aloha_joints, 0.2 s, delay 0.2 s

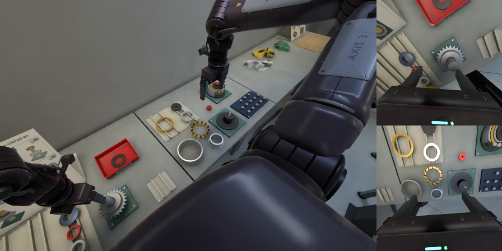R joints -12 125 2 103 -69 30 114, 416 -463 281, 0 0 -100, 0 -100 0, 110. L joints 107 40 -116 120 -71 4 131, 393 144 158, 0 0 -100, -61 -80 0, 82. Torso joints 831. Base. Camera 111 -53 675, 46 -41 -79, -66 -75 0
[1.873, 0.694, -2.025, 2.101, -1.232, 0.070, 2.287, 0.74, -0.211, 2.180, 0.031, 1.806, -1.203, 0.526, 1.983, 1.00, 0.831, 0.000, 0.000, 0.000]

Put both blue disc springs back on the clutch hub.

[1.851, 0.835, -2.149, 1.934, -1.163, 0.046, 1.976, 0.74, -0.210, 2.179, 0.029, 1.805, -1.202, 0.525, 1.981, 1.00, 0.831, 0.000, 0.000, 0.000]
